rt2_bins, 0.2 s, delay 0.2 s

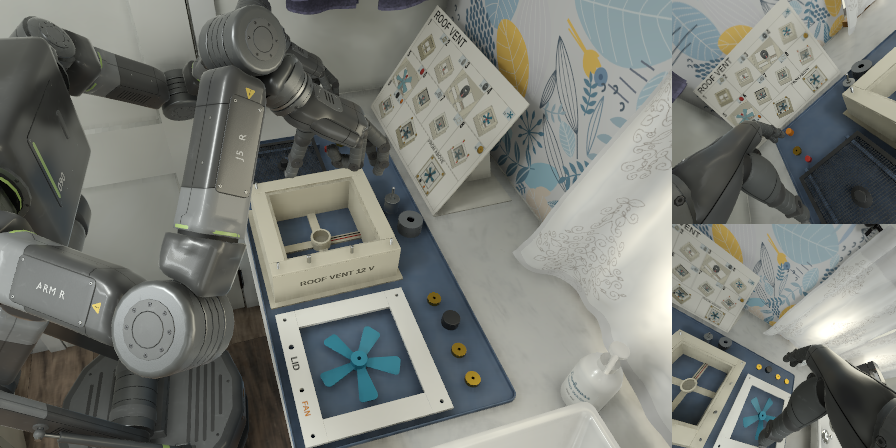R 493 -176 348, 0 0 -100, 100 0 0, 96, tips 15 -12 123, 24 105 124, 6 106 125, -10 40 68, -21 39 63. L 504 272 148, 0 0 -100, -100 0 0, 96, tips 15 12 123, 24 -105 124, 6 -106 125, -10 -40 66, -22 -39 60. Base. Camera 403 -713 822, 12 67 -74, 99 -15 2

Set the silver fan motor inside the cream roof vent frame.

0 128 131 128 128 128 128 0 128 128 128 128 128 128 128 128 128 128 128 128 128 128 128 128 130 128 128 128 128 0 128 128 128 128 128 128 128 128 128 128 128 128 128 128 128 129 120 134
